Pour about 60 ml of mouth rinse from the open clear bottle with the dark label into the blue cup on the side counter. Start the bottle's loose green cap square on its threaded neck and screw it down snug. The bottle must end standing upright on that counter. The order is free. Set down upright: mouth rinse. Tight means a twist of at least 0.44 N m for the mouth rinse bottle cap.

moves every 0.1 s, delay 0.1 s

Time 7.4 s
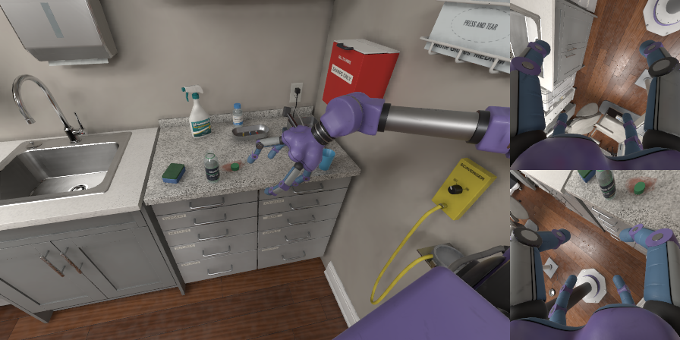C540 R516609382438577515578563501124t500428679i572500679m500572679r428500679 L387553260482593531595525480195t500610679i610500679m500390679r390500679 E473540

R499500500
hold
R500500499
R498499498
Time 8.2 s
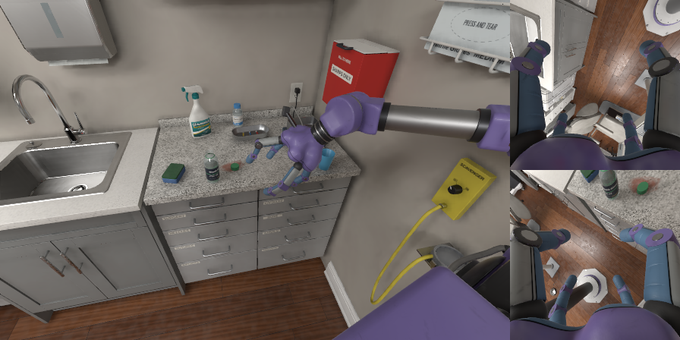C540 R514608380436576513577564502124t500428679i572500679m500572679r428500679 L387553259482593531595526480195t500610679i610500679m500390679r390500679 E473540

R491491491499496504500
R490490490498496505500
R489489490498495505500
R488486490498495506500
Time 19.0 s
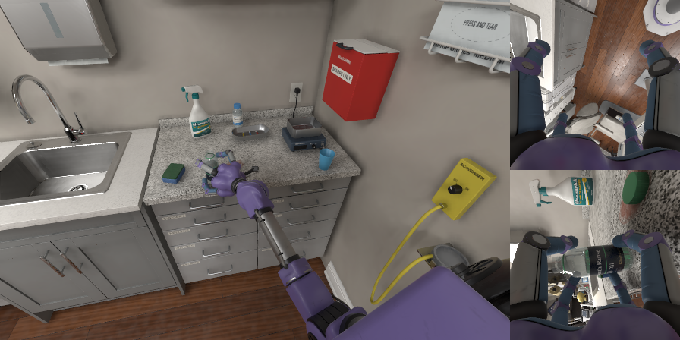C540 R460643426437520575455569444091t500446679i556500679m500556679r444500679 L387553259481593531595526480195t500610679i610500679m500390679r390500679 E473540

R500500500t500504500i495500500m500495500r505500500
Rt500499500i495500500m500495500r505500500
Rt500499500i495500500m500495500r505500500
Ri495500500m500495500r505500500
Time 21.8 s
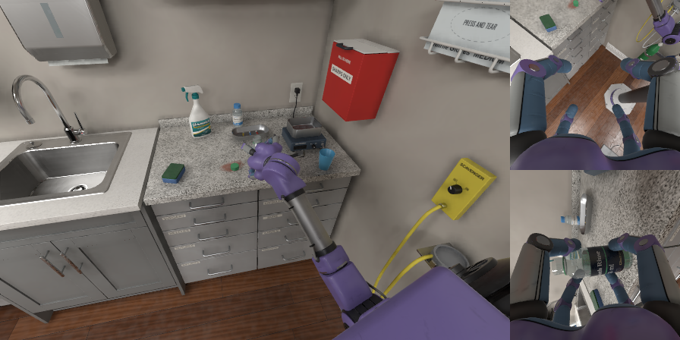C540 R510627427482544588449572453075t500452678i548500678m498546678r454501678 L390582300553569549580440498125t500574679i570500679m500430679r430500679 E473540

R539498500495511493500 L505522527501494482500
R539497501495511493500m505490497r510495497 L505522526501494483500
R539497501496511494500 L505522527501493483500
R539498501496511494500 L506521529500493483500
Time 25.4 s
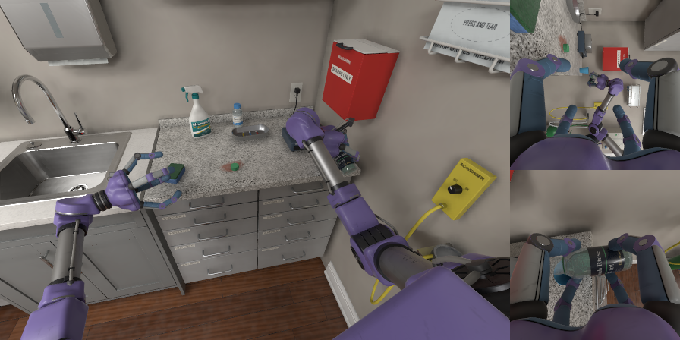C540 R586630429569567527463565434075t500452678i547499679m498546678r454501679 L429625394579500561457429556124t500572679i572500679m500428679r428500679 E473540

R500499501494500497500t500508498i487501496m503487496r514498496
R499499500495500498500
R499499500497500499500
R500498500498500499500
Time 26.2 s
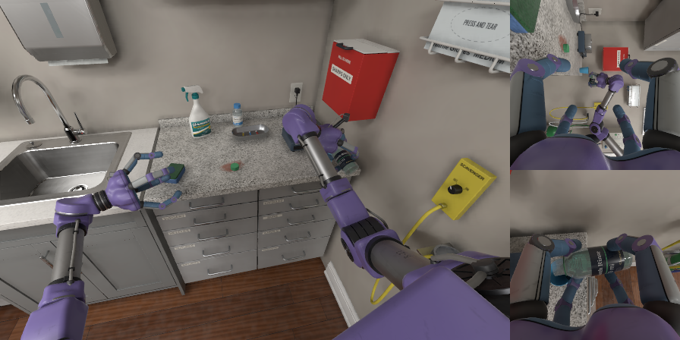C540 R586630429572566519466558426073t500453679i545498678m497545678r454502679 L429625394579500561457429556124t500572679i572500679m500428679r428500679 E473540

R500499500498500499500
R500499500497500499500
hold
R499499500498500499500
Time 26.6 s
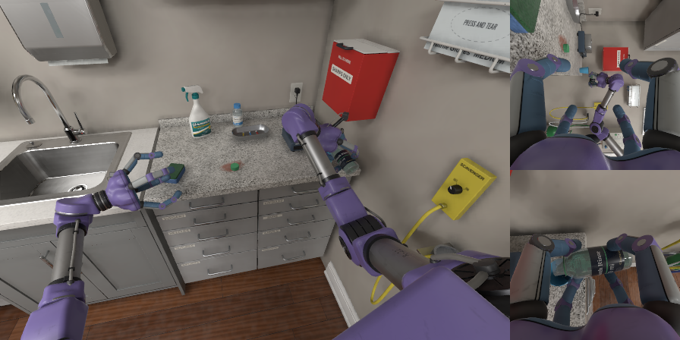C540 R586629429573566516467556424073t500453679i545498678m497545678r454502679 L429625394579500561457429556124t500572679i572500679m500428679r428500679 E473540

R499499500498500499500
R499499500498500499500
R500499500498500499500
R500499501497500499500
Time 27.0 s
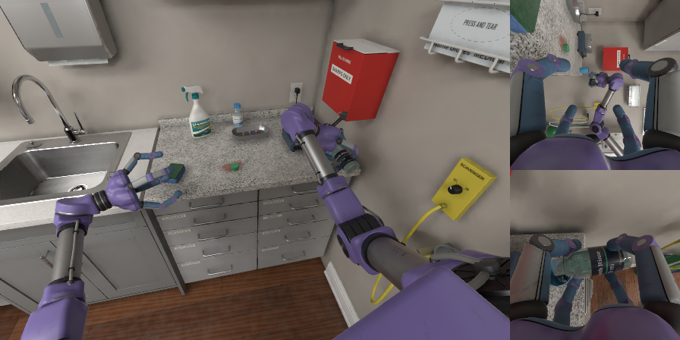C540 R586629429574565515467554423073t500453679i545498678m497545678r454502679 L429625394579500561457429556124t500572679i572500679m500428679r428500679 E473540

R500499501497500499500
R500499500498500499500
R500499500498500499500
R499498500498500499500
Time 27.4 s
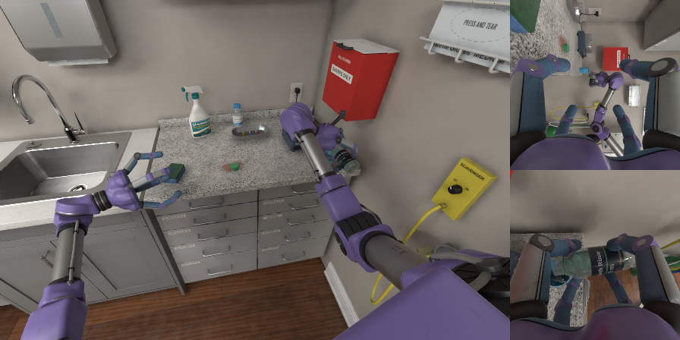C540 R586629429575565512468552421073t500453679i545498678m497545678r454502679 L429625394579500561457429556124t500572679i572500679m500428679r428500679 E473540

R499498500498500499500
R500498500498500499500
R500499501498500499500
R500499501498500499500
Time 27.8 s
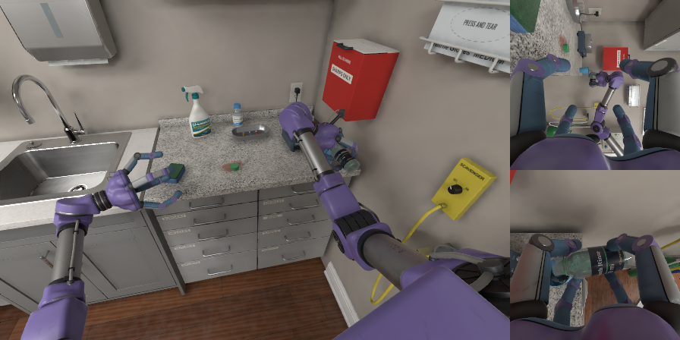C540 R586629429576564510469550419073t500453679i545498678m497545678r454502679 L429625394579500561457429556124t500572679i572500679m500428679r428500679 E473540

R500499500497500499500
hold
R499499500498500500500
R499499500498500499500
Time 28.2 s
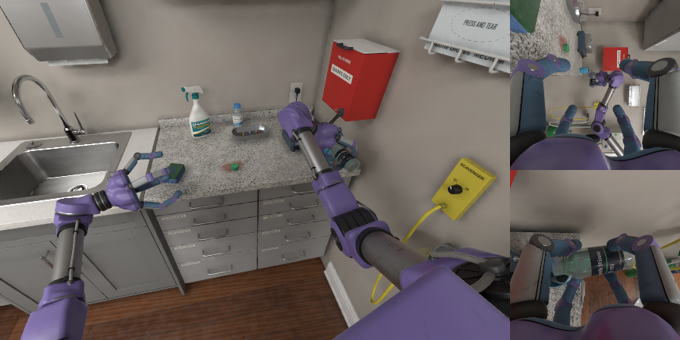C540 R586628429577564508469548418073t500453679i545498678m497545678r454502679 L429625394579500561457429556124t500572679i572500679m500428679r428500679 E473540

hold
R500500500500500500500
R500500500503500501500
R500501499506500502500
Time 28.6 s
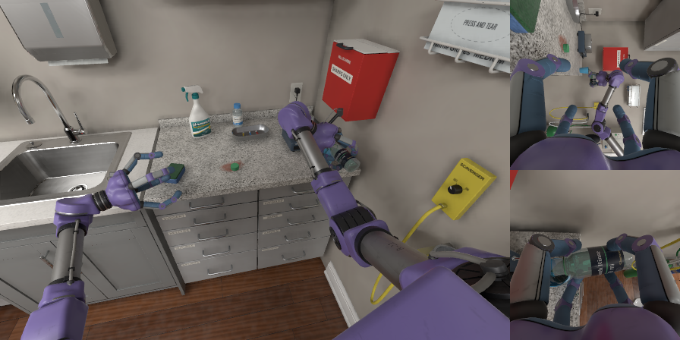C540 R586628429577564508469547417073t500453679i545498678m497545678r454502679 L429625394579500561457429556124t500572679i572500679m500428679r428500679 E473540

R500502498510500504500
R501503498512500505500
R501502499513500505500
R500502499513500505500
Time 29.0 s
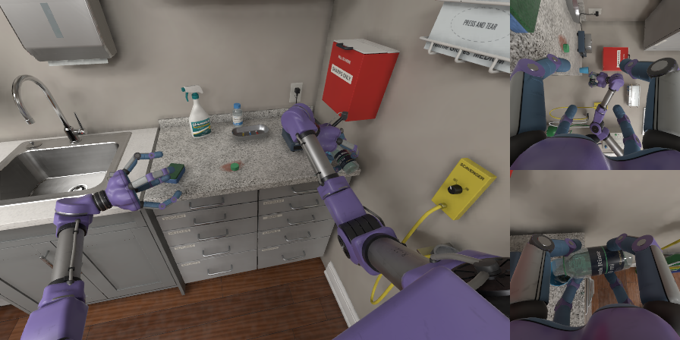C540 R586629429573566517466557425073t500453679i545498678m497545678r454502679 L429625394579500561457429556124t500572679i572500679m500428679r428500679 E473540

R501501498513500504500
R501500498512500504500
R501500498512500505500
R501500499512500505500
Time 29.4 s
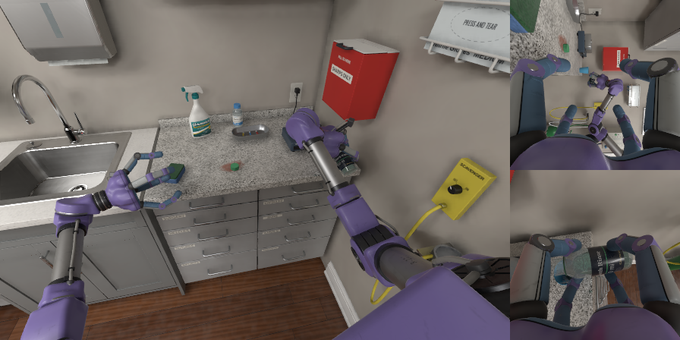C540 R586630429568566530462567437073t500453679i545498678m498545678r454502679 L429625394579500561457429556124t500572679i572500679m500428679r428500679 E473540

R500500499508500503500
hold
hold
hold
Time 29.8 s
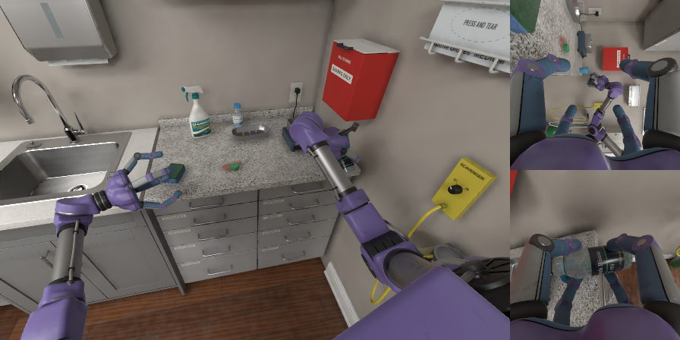C540 R586630429566566536459572443073t500453679i545498678m498545678r454502679 L429625394579500561457429556124t500572679i572500679m500428679r428500679 E473540

hold
hold
hold
hold
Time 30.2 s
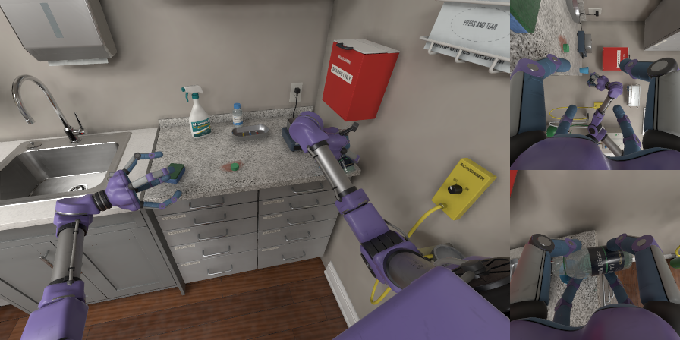C540 R586630429566566536459571443073t500453679i545498678m498545678r454502679 L429625394579500561457429556124t500572679i572500679m500428679r428500679 E473540

hold
hold
hold
hold
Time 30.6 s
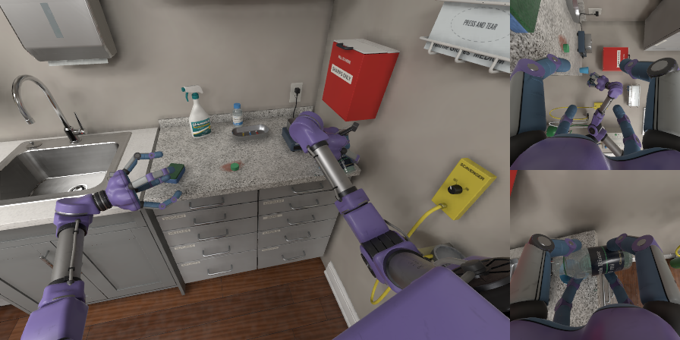C540 R586630429566566536459571443073t500453679i545498678m498545678r454502679 L429625394579500561457429556124t500572679i572500679m500428679r428500679 E473540

hold
hold
hold
hold
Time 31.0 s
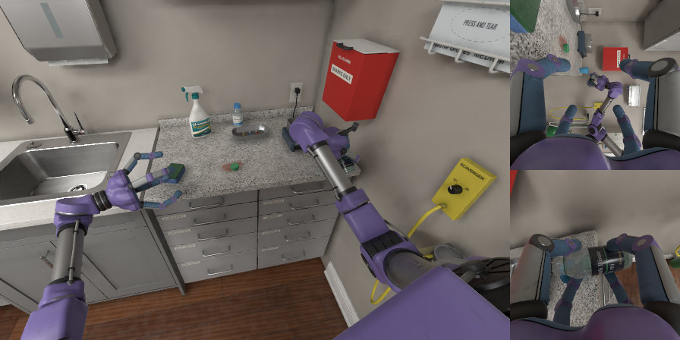C540 R586630429566566536459571443073t500453679i545498678m498545678r454502679 L429625394579500561457429556124t500572679i572500679m500428679r428500679 E473540

hold
hold
hold
hold
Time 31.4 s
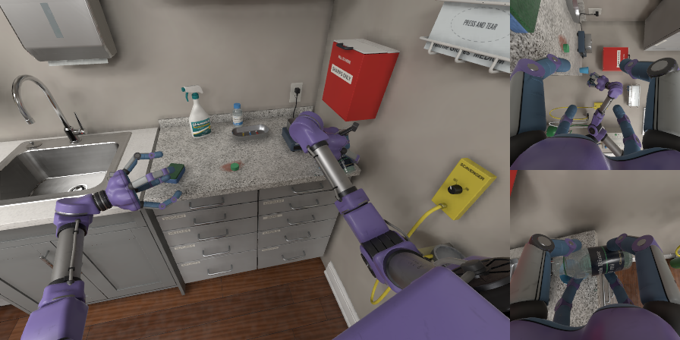C540 R586630429566566536459571443073t500453679i545498678m498545678r454502679 L429625394579500561457429556124t500572679i572500679m500428679r428500679 E473540

hold
hold
hold
hold
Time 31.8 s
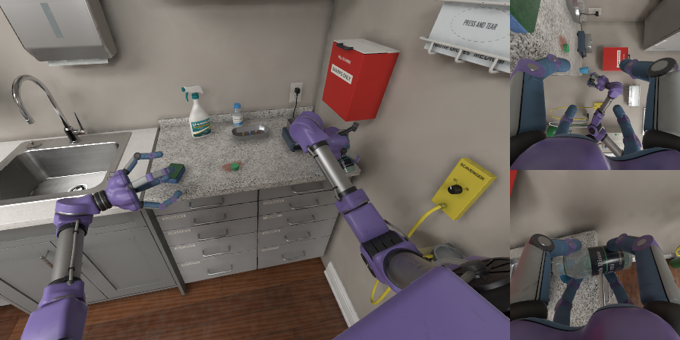C540 R586630429566566536459571443073t500453679i545498678m498545678r454502679 L429625394579500561457429556124t500572679i572500679m500428679r428500679 E473540

hold
hold
hold
hold
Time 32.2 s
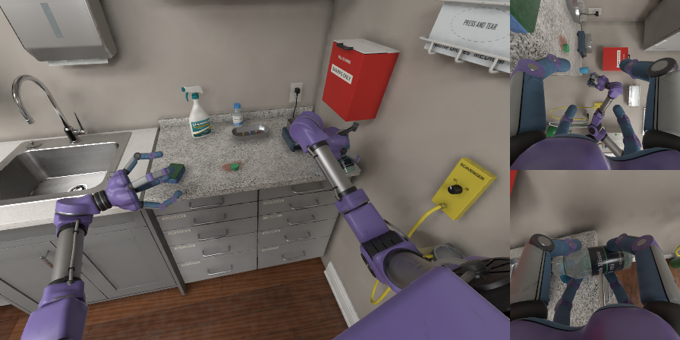C540 R586630429566566536459571443073t500453679i545498678m498545678r454502679 L429625394579500561457429556124t500572679i572500679m500428679r428500679 E473540

hold
hold
hold
hold
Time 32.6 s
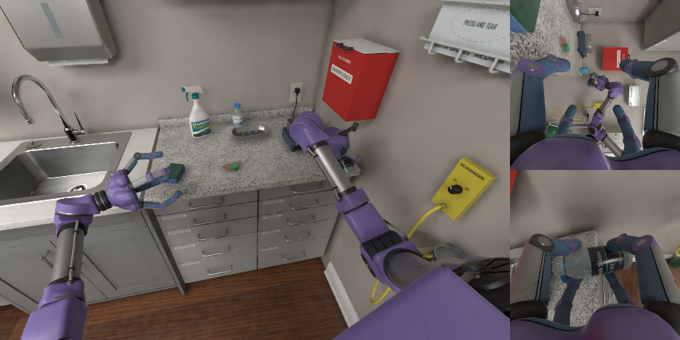C540 R586630429566566536459571443073t500453679i545498678m498545678r454502679 L429625394579500561457429556124t500572679i572500679m500428679r428500679 E473540

hold
hold
hold
hold
